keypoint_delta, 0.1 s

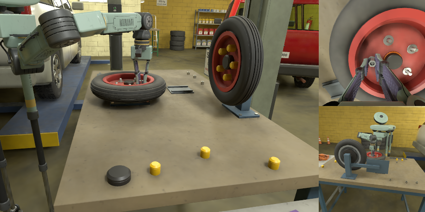R -70 261 1009, 0 100 0, -99 0 11, 16. Base. Camera 357, 1 35 93, 100 -3 0

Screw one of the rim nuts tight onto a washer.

R500499500508500499488500502 B500500500
